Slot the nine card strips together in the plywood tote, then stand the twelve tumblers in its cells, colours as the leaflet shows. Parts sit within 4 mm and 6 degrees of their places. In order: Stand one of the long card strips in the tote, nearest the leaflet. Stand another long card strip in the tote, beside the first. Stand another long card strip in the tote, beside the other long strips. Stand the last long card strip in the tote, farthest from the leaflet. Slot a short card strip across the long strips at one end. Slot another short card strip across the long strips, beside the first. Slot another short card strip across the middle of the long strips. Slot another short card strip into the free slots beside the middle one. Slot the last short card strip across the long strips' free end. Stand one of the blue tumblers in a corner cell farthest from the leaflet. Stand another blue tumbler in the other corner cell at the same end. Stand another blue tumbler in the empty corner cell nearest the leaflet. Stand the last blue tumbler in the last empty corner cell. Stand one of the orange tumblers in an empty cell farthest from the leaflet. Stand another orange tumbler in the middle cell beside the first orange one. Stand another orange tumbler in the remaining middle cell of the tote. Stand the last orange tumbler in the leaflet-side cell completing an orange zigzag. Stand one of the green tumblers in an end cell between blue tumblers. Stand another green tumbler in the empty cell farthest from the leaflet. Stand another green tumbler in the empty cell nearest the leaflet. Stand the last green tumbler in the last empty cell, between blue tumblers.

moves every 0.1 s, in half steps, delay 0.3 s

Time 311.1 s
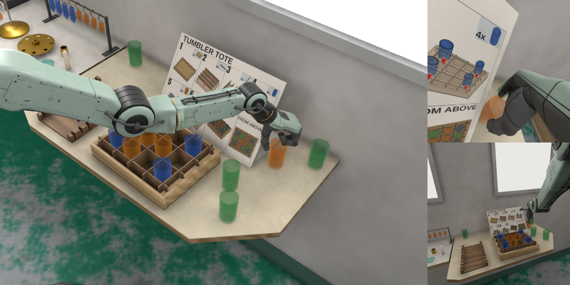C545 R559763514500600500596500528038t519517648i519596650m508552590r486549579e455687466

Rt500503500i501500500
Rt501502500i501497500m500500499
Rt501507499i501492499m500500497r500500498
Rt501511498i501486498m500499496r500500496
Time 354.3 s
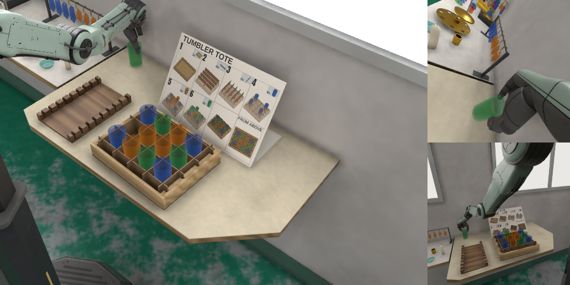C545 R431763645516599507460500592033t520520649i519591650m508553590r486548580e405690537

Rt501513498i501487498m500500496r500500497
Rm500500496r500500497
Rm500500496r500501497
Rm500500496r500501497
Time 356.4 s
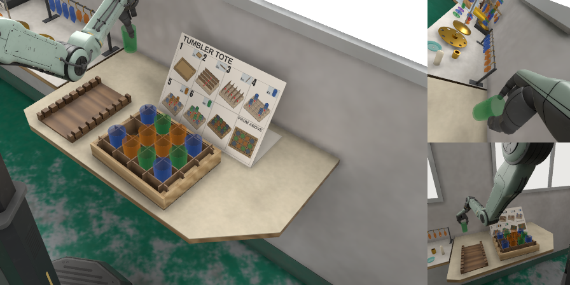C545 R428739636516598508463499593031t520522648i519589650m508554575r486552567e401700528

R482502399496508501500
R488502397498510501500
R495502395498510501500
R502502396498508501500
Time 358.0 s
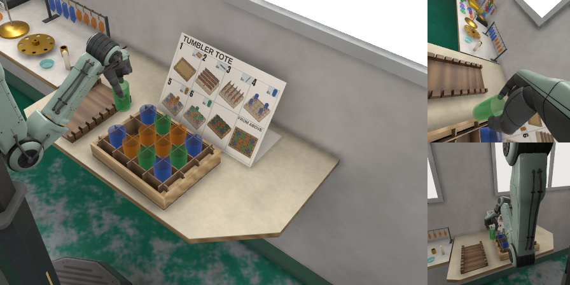C545 R435738547517598503489498599031t520522648i519589650m508554575r486552567e377726468

R513516480
R504506493
hold
R500500500
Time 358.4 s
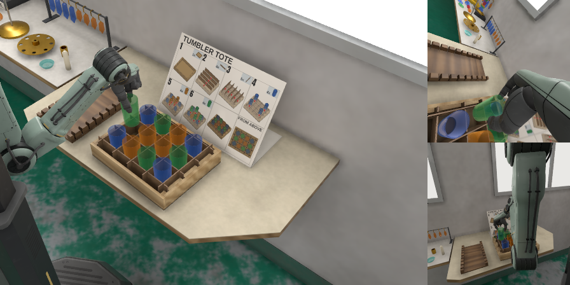C545 R442740535517598502493499600031t520522648i519589650m508554575r486552567e375727467

hold
hold
R500522500
R500544500t499513498
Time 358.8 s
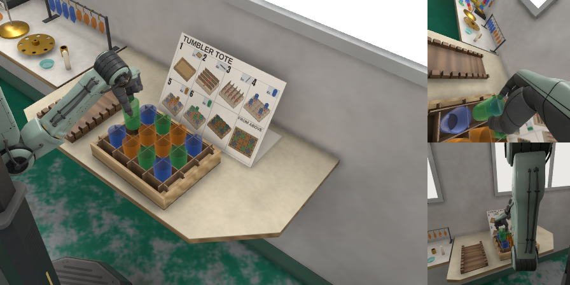C545 R442741534518598501493500600031t520522648i519589650m508554575r486552567e375727466

R500554500
R499554498
R499550498
R500542500
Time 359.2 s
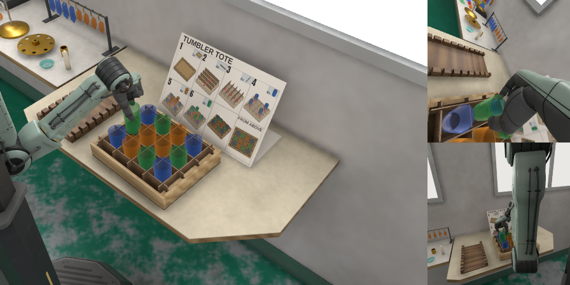C545 R442749535517598501493500600031t519522648i519589650m508554575r486552567e372727464

R500530500
R498518501
R498508501t502513498
hold
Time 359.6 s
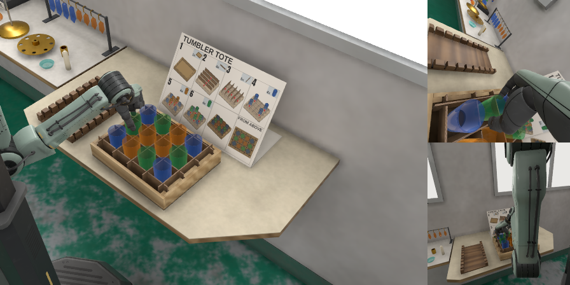C545 R442759534518598501493500600031t518522648i519590650m508554575r486552567e368726463

hold
R499502498t501506499i501494499
R500504500t499500500i500499500
R500502500i500501500
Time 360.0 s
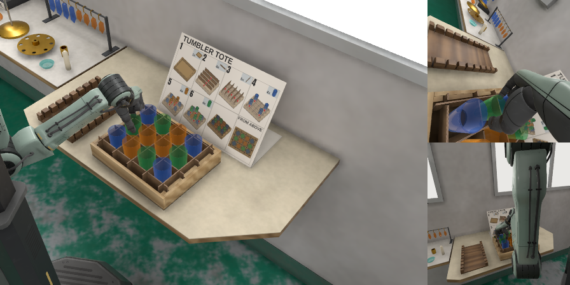C545 R442760534518598501493500600031t518522648i519590650m508554575r486552567e368726462

Rt500499500
Ri500501500
R500494500t500498500
R500470500t500495500i500504500m500500501r500500501
R503444497501502502500t501492500i500508500m500499506r500498505
R520434484501504504500t501493500i500508500m500499507r500499506
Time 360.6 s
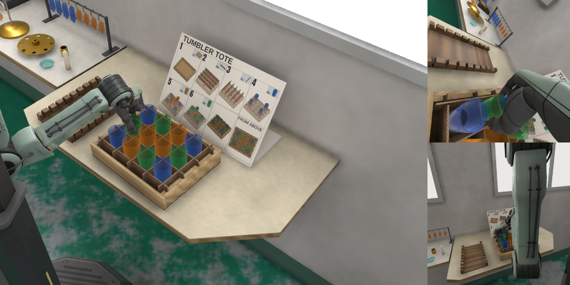C545 R442760534518598501493500600034t518520648i519592650m508554575r486552567e368726462

R543436469499508504500t501495500m500500507r500499506
R562454455500512506500i501502500m500500507r500499506
R572472446500514508500t501499500m500500506r500498505
R577480441498514509500m500499504r500498504
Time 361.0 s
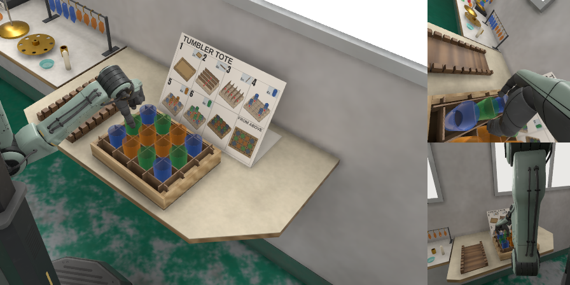C545 R445748532516599502495499600045t518512648i519600650m508553582r486551572e374727466

R577484441498514509500m500500502
R577484441500516508500r500500502
R577484441498516507500
R577484443498516507500
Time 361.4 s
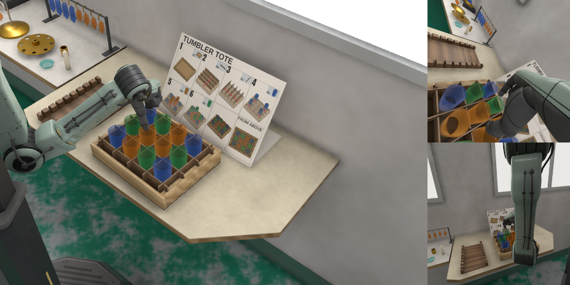C545 R459742521511599501504499600047t519511648i520601650m508553588r486549578e384726469

R575484443500514506500
R570486447500514506500
R562488454499512504500
R546490464499508502500
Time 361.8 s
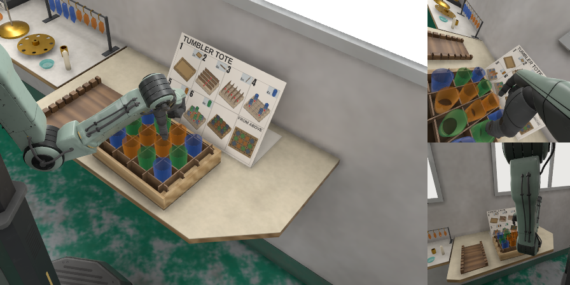C545 R478738507504600500518499598047t520511648i520601650m508553589r486549580e402722468

R529492477499506502500
R514496490
hold
hold
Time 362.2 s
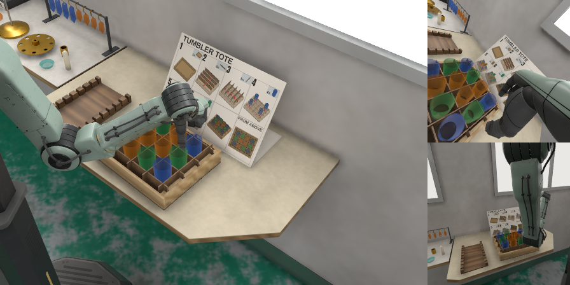C545 R490736497500600501525499597047t520511648i520601650m508553589r486549580e412719466

hold
hold
hold
hold
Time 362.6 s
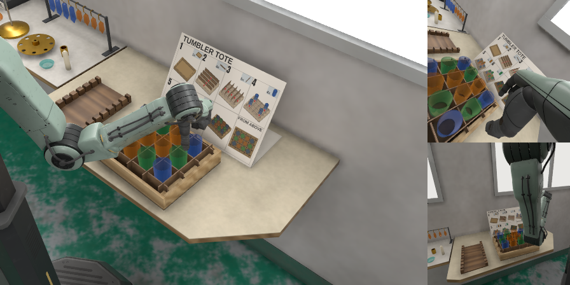C545 R491735496500600500526500597047t520511648i520601650m508553589r486549580e412719466

hold
hold
hold
hold
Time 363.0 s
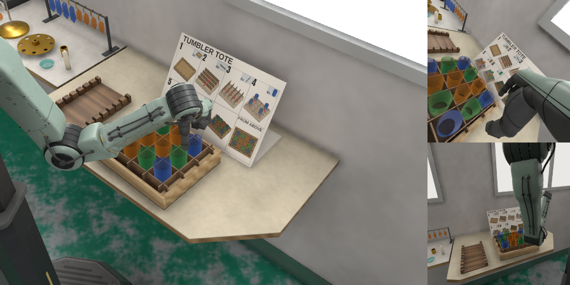C545 R491735496500600500526500597047t520511648i520601650m508553589r486549580e412719466

hold
hold
hold
hold
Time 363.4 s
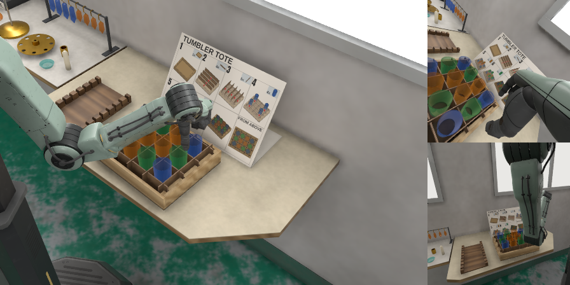C545 R490735496500600500526500597047t520511648i520601650m508553589r486549580e412719466

done
